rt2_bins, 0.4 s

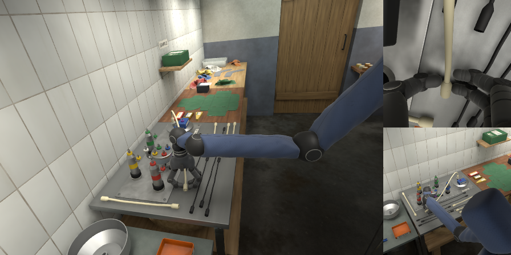R 882 -457 2, 1 8 -100, -99 14 0, 17, tips 0 -21 158, 15 19 158, -15 18 160. Base. Camera 882 290 701, -7 -88 -47, -98 14 -12

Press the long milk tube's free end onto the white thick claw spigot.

0 128 128 129 128 128 128 226 128 126 128 128 124 128 128 131 128 128 128 128
